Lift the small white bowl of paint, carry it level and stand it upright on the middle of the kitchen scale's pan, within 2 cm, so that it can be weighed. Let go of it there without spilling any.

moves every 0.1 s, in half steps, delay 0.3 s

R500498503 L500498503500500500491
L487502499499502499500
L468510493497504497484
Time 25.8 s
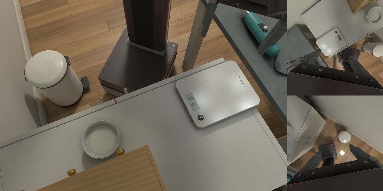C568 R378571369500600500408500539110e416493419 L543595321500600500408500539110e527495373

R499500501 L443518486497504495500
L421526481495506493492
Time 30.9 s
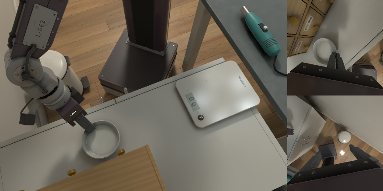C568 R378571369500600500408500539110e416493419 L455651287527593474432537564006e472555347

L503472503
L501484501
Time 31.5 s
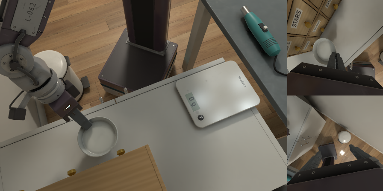C568 R378571369500600500408500539110e416493419 L455643287527593475432537564006e472548348

L528496514499496499500
L542496522499492499500
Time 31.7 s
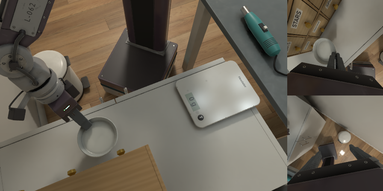C568 R378571369500600500408500539110e416493419 L455643287527593475432537564006e472548348

L556496531500490500500
L573494538500488500500
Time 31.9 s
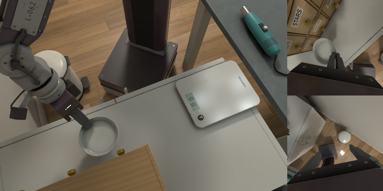C568 R378571369500600500408500539110e416493419 L457643289528593475432538563006e473545348

L585494543500484500500
L592494547501482499500
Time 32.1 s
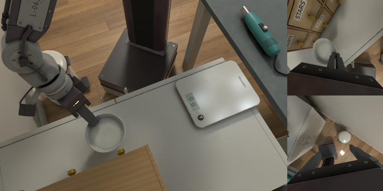C568 R378571369500600500408500539110e416493419 L461643290528593475430538560006e474543348

L595494550501484499500
L596496548500484497500
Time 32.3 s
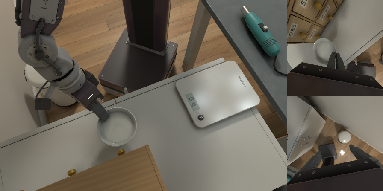C568 R378571369500600500408500539110e416493419 L469642295529593476427537557006e476537348

L598496544500482497500
L599496539501482499500
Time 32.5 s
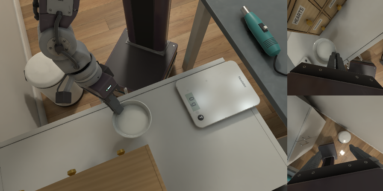C568 R378571369500600500408500539110e416493419 L479642299530593478423537553006e480531348

L600496538501484499500
L600496535500484497500
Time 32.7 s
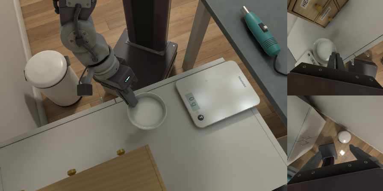C568 R378571369500600500408500539110e416493419 L492642305532593480420537547006e487524348

L601496534500482497500
L601496531500482497500
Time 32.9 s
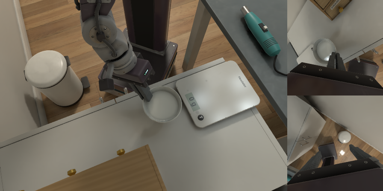C568 R378571369500600500408500539110e416493419 L500642308532593482417537543006e489523348

L602498529500484497500
L599500527500484497500
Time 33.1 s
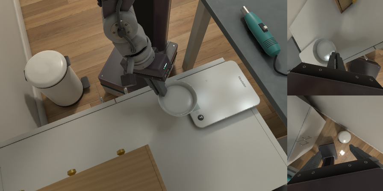C568 R378571369500600500408500539110e416493419 L513642313533593485415537537006e498519346

L596504524500484497500
L583510521499486499500
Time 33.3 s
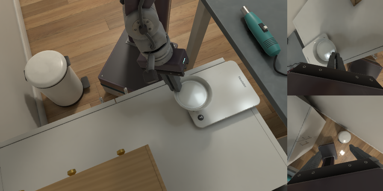C568 R378571369500600500408500539110e416493419 L521642315534593486413537533006e501519346

L568514517499490499500
L543518512500494497500
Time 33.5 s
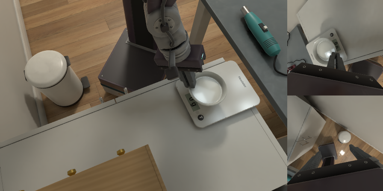C568 R378571369500600500408500539110e416493419 L534642318535593489411537526006e512518344

L524520506500496497500
L510518501
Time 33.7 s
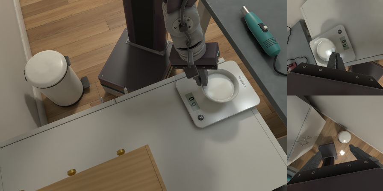C568 R378571369500600500408500539110e416493419 L541644320535593490410536523006e518519343

L503512500
hold
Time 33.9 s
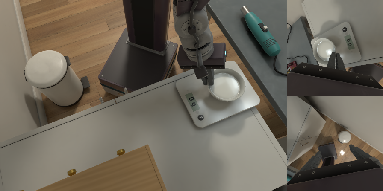C568 R378571369500600500408500539110e416493419 L544646321536593491410537522006e519520342

L500500503
hold
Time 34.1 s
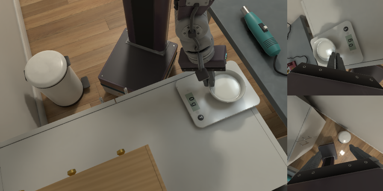C568 R378571368500600500408500539110e416493419 L545648321536593491410537521006e520523341

hold
L501500501500498500526
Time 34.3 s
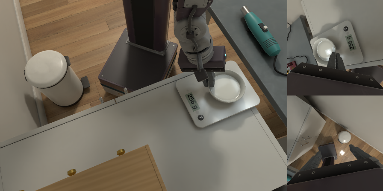C568 R378571369500600500408500539110e416493419 L545648321536593491410538521006e519523340

hold
hold
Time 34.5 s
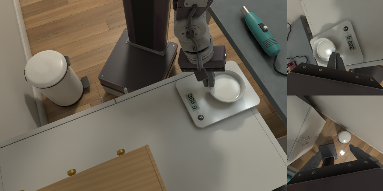C568 R378571369500600500408500539110e416493419 L545648321536593491410538521006e519523340

hold
L499496501
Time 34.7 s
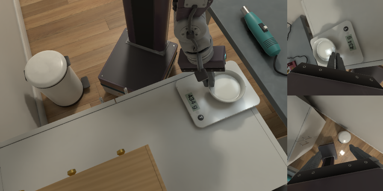C568 R378571369500600500408500539110e416493419 L545648321537593491410538520018e519523340

L493482505
L488466505
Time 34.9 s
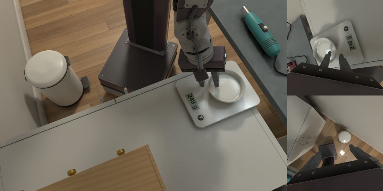C568 R378571369500600500408500539110e416493419 L545649321537593491410538520032e519523340

L481444507
L478428507
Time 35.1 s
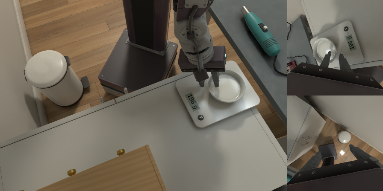C568 R378571368500600500408500539110e416493419 L544647321536593491410538520032e519522341

L481424507
L483428507
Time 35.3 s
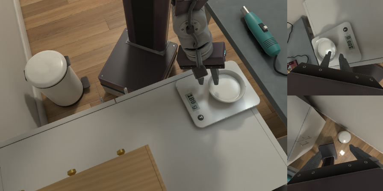C568 R378571369500600500408500539110e416493419 L543644321537593491410538520032e518520342

L489444506501500501500
L492462506
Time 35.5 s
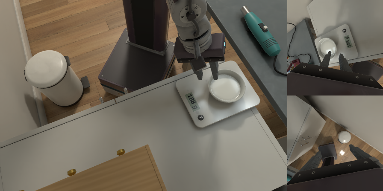C568 R378571369500600500408500539110e416493419 L540635322537593491410538520032e516514347

L497482503
L499494501
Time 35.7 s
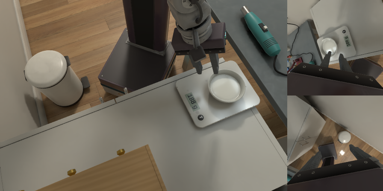C568 R378571369500600500408500539110e416493419 L539627322536593491410537520032e515506355

hold
hold
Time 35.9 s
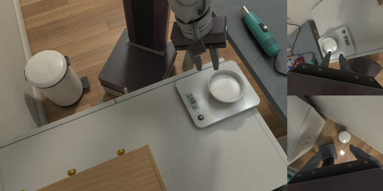C568 R378571369500600500408500539110e416493419 L538625323536593491409537521032e515504357

L501498501
hold
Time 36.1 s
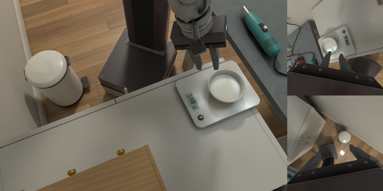C568 R378571369500600500408500539110e416493419 L538625322536593491409537521032e515504357

hold
hold
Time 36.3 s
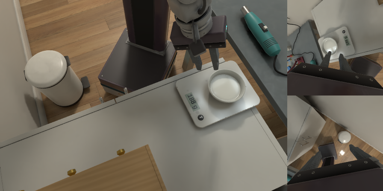C568 R378571369500600500408500539110e416493419 L538625322536593491409537521032e515504357

hold
hold
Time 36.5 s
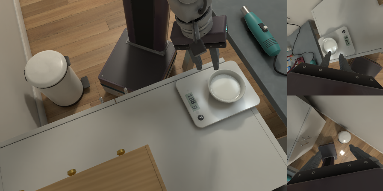C568 R378571369500600500408500539110e416493419 L538625322536593491409537521032e515504357

hold
hold
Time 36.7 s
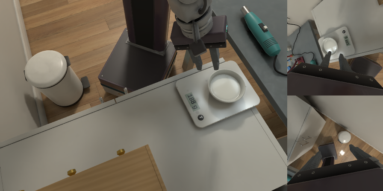C568 R378571369500600500408500539110e416493419 L538625322536593491409537521032e515504357

hold
hold
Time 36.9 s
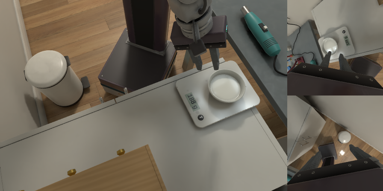C568 R378571369500600500408500539110e416493419 L538625322536593491409537521032e515504357

hold
hold
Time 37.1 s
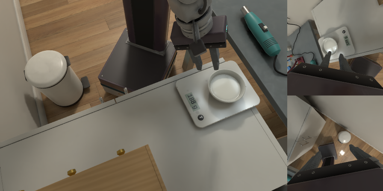C568 R378571369500600500408500539110e416493419 L538625322536593491409537521032e515504357

done
